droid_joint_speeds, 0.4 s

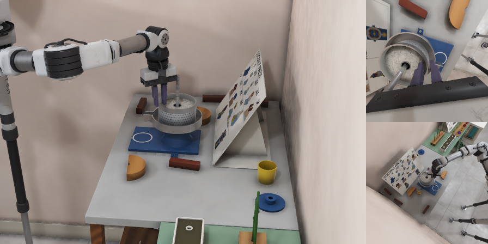R joints 27 105 -92 103 -78 83 121, 699 216 171, 4 2 -100, -71 -70 -4, 17. Torso joints 649. Base. Camera 1325 -1296 961, -30 83 -47, 94 35 2

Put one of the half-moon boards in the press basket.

[0.15, 0.09, 0.13, 0.22, 0.10, 0.04, 0.08, 0.85, 0.000, 0.000, 0.000, 0.000]
